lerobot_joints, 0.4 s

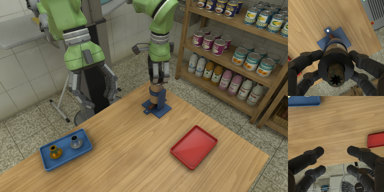R joints 7 -8 76 63 49 -132 -42, 588 -258 250, 42 -4 -90, 11 99 1, 38, tips 18 -27 146, 18 27 146, -18 27 146, -18 -27 146. L joints -23 8 82 15 48 -132 43, 538 2 164, 0 0 -100, -88 48 0, 40, tips 19 28 146, 18 -28 146, -18 -28 146, -18 28 146. Torso joints 781. Base. Camera 953 -398 625, -55 45 -70, 63 78 0
{"right_j1.pos": 7.0, "right_j2.pos": -8.2, "right_j3.pos": 75.6, "right_j4.pos": 62.8, "right_j5.pos": 49.1, "right_j6.pos": -132.5, "right_j7.pos": -41.5, "right_grip.pos": 30, "right_thumb_x.pos": 18.4, "right_thumb_y.pos": -27.1, "right_thumb_z.pos": 146.3, "right_index_x.pos": 18.4, "right_index_y.pos": 26.6, "right_index_z.pos": 146.3, "right_middle_x.pos": -18.4, "right_middle_y.pos": 26.6, "right_middle_z.pos": 146.3, "right_ring_x.pos": -18.4, "right_ring_y.pos": -26.6, "right_ring_z.pos": 146.3, "left_j1.pos": -23.2, "left_j2.pos": 7.7, "left_j3.pos": 81.7, "left_j4.pos": 15.2, "left_j5.pos": 48.3, "left_j6.pos": -132.0, "left_j7.pos": 42.8, "left_grip.pos": 32, "left_thumb_x.pos": 18.9, "left_thumb_y.pos": 27.8, "left_thumb_z.pos": 146.2, "left_index_x.pos": 18.4, "left_index_y.pos": -28.2, "left_index_z.pos": 146.2, "left_middle_x.pos": -18.4, "left_middle_y.pos": -28.1, "left_middle_z.pos": 146.0, "left_ring_x.pos": -18.4, "left_ring_y.pos": 28.3, "left_ring_z.pos": 146.2, "t1.pos": 781.4, "forward.pos": 0.0, "left.pos": 0.0, "turn_left.pos": 0.0}

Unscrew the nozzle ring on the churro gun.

{"right_j1.pos": 7.0, "right_j2.pos": -8.3, "right_j3.pos": 75.6, "right_j4.pos": 62.8, "right_j5.pos": 49.1, "right_j6.pos": -132.5, "right_j7.pos": -41.5, "right_grip.pos": 30, "right_thumb_x.pos": 18.4, "right_thumb_y.pos": -27.4, "right_thumb_z.pos": 146.4, "right_index_x.pos": 18.4, "right_index_y.pos": 27.0, "right_index_z.pos": 146.4, "right_middle_x.pos": -18.4, "right_middle_y.pos": 27.0, "right_middle_z.pos": 146.4, "right_ring_x.pos": -18.4, "right_ring_y.pos": -27.0, "right_ring_z.pos": 146.4, "left_j1.pos": -23.4, "left_j2.pos": 7.9, "left_j3.pos": 82.1, "left_j4.pos": 14.5, "left_j5.pos": 47.8, "left_j6.pos": -132.1, "left_j7.pos": 94.1, "left_grip.pos": 20, "left_thumb_x.pos": 18.1, "left_thumb_y.pos": 6.6, "left_thumb_z.pos": 139.0, "left_index_x.pos": 19.4, "left_index_y.pos": 2.9, "left_index_z.pos": 135.1, "left_middle_x.pos": -17.4, "left_middle_y.pos": 2.0, "left_middle_z.pos": 135.0, "left_ring_x.pos": -17.4, "left_ring_y.pos": -2.6, "left_ring_z.pos": 135.2, "t1.pos": 781.4, "forward.pos": 0.0, "left.pos": -0.1, "turn_left.pos": 0.0}
